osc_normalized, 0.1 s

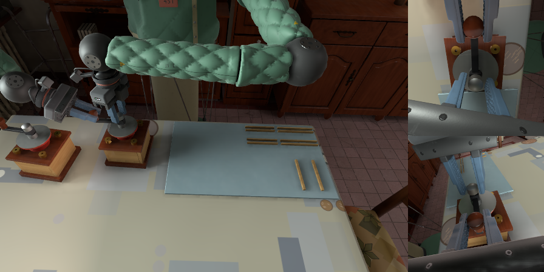R 464 -345 179, 28 86 -43, 95 -32 -1, 24. L 487 -273 185, 0 0 -100, -83 55 0, 32. Base. Camera 1078 -175 716, -63 19 -75, 26 97 3

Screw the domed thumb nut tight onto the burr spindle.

[0.003, 0.008, 0.009, 0.000, 0.000, 0.000, 0.65, 0.007, 0.006, 0.004, 0.000, 0.000, 0.000, 0.66, 0.000, 0.000, 0.000]
